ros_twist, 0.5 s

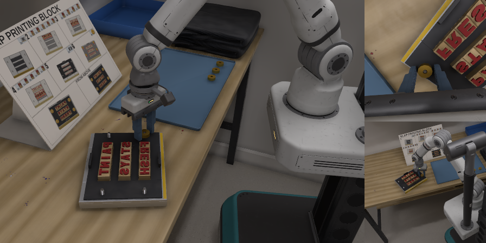R 530 206 42, 0 0 -100, 59 81 0, 34. Camera 397 988 655, 4 -81 -59, -100 -8 5

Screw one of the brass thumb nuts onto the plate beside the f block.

twist: {linear: {x: -0.001, y: 0.002, z: 0.002}, angular: {x: 0.00, y: 0.00, z: 0.36}}
gripper: {position: 0.017}
